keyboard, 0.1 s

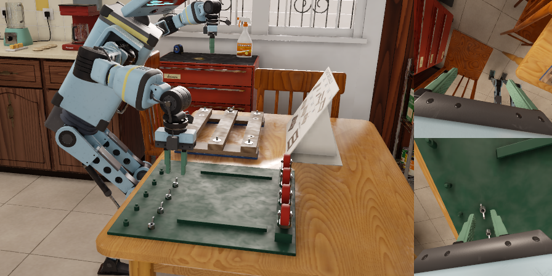R -83 516 1190, 0 100 0, 98 0 -17, 34. L 30 319 2304, 0 100 0, 2 0 -100, 110. Base. Camera 1338, 1 33 94, 100 -2 0

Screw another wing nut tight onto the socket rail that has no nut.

R> f3
